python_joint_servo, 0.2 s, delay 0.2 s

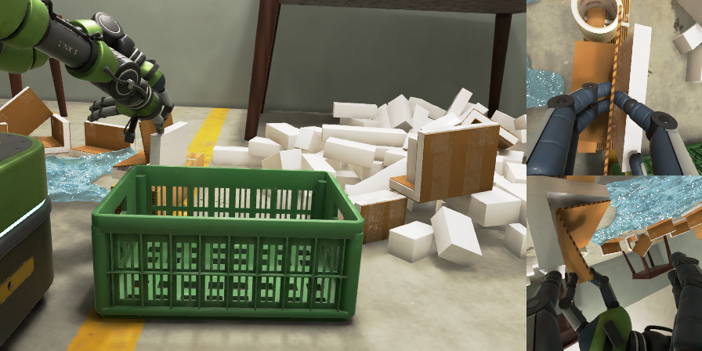R joints -68 39 29 23 -9 -120, 270 505 236, -41 80 -44, -91 -32 26, 126, tips 0 -75 146, 12 74 147, -12 74 147. L joints 68 -6 103 43 -68 87, 314 617 221, 17 39 -90, 98 -18 11, 0, tips 0 6 145, 12 -9 146, -12 -9 147. Torso joints 44. Camera 544 -577 419, 3 96 -26, 100 -2 5
right.servo_j([-1.179, 0.680, 0.504, 0.401, -0.157, -2.102])
right.gripper.move(0.126)
right.move_thumb(0.000, -0.075, 0.146)
right.move_index(0.012, 0.074, 0.147)
right.move_middle(-0.012, 0.074, 0.147)
left.servo_j([1.193, -0.100, 1.799, 0.754, -1.191, 1.526])
left.gripper.move(0.000)
left.move_thumb(0.000, 0.006, 0.145)
left.move_index(0.012, -0.009, 0.146)
left.move_middle(-0.012, -0.009, 0.147)
torso.move(0.044)

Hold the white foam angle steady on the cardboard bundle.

right.servo_j([-1.178, 0.685, 0.496, 0.409, -0.173, -2.104])
right.move_thumb(0.000, -0.076, 0.146)
left.servo_j([1.188, -0.100, 1.788, 0.757, -1.178, 1.520])
left.move_thumb(0.000, -0.005, 0.140)
left.move_index(0.012, 0.002, 0.141)
left.move_middle(-0.012, 0.003, 0.142)
